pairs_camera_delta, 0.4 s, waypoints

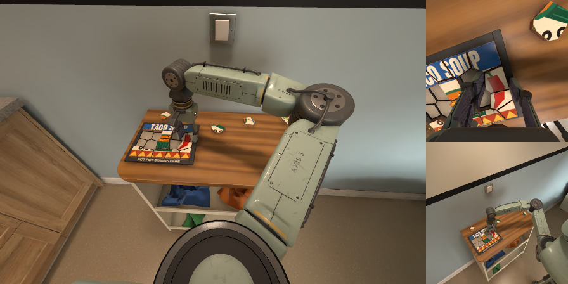R -100 -25 633, -1 67 74, 93 28 -24, 51. Base. Camera 1340, 0 -66 -75

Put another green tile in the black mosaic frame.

position x=+9 y=-14 z=-16 rotation rx=+0.1 ry=+0.0 rz=+0.0 grip=+5 | base forward=+0 left=+0 turn_left=+0.0
